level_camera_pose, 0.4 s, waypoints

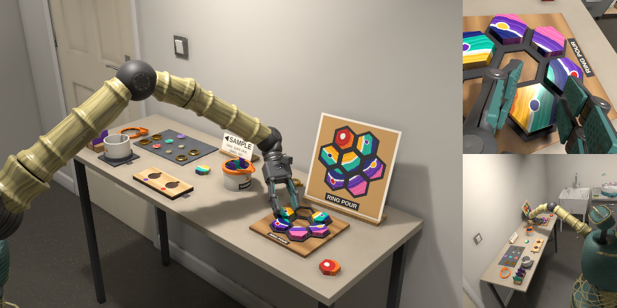R 150 858 1409, 19 66 -73, -97 0 -25, 49. Base. Camera 910, -1 43 90, 100 2 0
R538714602519566427403500475049 B500500500

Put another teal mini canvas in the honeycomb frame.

R538715602519566427403500475041
